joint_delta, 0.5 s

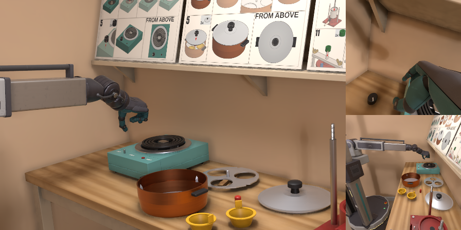R joints 62 83 223 20 -31 4, 511 -727 125, 44 -7 -90, 30 -93 22, 27, tips 15 16 122, 16 79 123, 6 36 87, -9 32 78, -18 32 70. Torso joints 706. Base. Camera -1129 -259 520, 91 -34 -22, -36 -93 -8

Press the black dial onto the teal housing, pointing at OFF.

R463473561517422511492t500501500i500499500m500500501r500500499l500500501 B500500500
